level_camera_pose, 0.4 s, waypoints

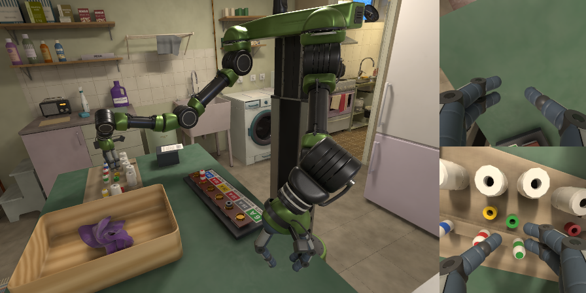R -526 443 933, 1 100 0, 72 -1 -69, 28, tips 0 -23 146, 12 22 147, -12 22 146. L 106 416 356, 0 100 0, -100 0 2, 30, tips 0 24 145, 12 -23 147, -12 -23 147. Base. Camera 529, -3 38 93, 100 7 0
R368611483501600500572499431028t500500500i500500500m500500500 L526604339500600500400500502030t500500500i500500500m500500500 B500500500

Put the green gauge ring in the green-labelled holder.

R369624484501600500572499431027t500501500 Lt500500501
